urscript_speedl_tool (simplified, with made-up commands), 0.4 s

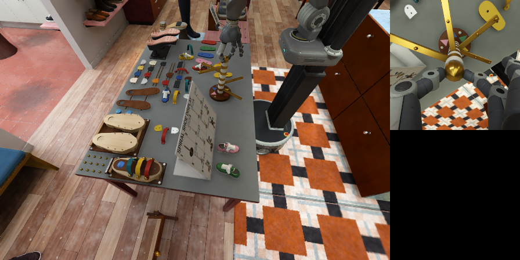R 176 565 870, 0 100 0, 78 0 63, 29, tips 0 -29 175, 30 95 176, 0 24 177, -30 94 177. Base. Camera 858, -1 84 55, 100 1 0

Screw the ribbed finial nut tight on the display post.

speedl(in_tool([-0.002, 0.000, 0.000, -0.01, -0.01, 0.33]), a=5)
rq_move(231)
set_thumb([0.000, 0.000, 0.000])
set_index([0.000, 0.000, 0.000])
set_middle([0.000, 0.000, 0.000])
set_ring([0.000, 0.000, 0.000])
set_base([0.000, 0.000, 0.000])
